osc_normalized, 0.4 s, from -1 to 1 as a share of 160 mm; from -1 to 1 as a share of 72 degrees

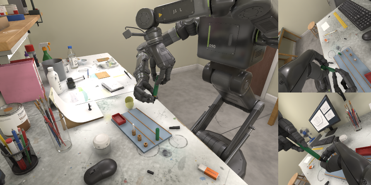R 507 -9 141, -8 97 -22, 100 9 3, 6, tips 15 35 125, 23 57 125, 6 56 125, -10 43 56, -22 42 51. L 508 17 232, -3 -24 -97, 5 -97 23, 9, tips 15 -34 124, 24 -56 126, 6 -59 126, -10 -41 61, -22 -40 55. Base. Camera 898 478 511, -48 -73 -48, -82 57 -4

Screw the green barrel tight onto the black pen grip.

[0.002, -0.003, -0.001, 0.000, 0.000, 0.000, 1.00, 0.000, 0.000, 0.000, 0.000, 0.000, 0.000, 0.000, 0.000, 0.000, 0.000, 0.000, 0.000, 0.000, 0.000, 0.000, 0.002, 0.001, -0.002, -0.008, -0.071, -0.306, 1.00, 0.000, 0.000, 0.000, 0.000, 0.000, 0.000, 0.000, 0.000, 0.000, 0.000, 0.000, 0.000, 0.000, 0.000, 0.000, 0.000, 0.000, 0.000]
